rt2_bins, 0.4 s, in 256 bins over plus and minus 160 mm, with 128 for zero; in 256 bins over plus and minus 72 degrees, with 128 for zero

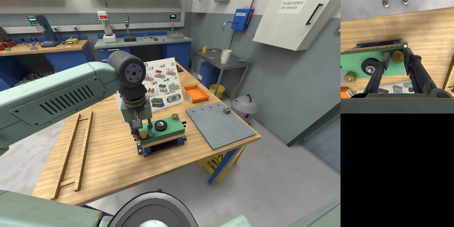R 524 -20 146, 0 0 -100, 11 99 0, 36. Base. Camera 234 -28 496, 69 -24 -68, -33 -94 0

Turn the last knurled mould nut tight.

0 129 128 128 127 129 213 179 128 128 128
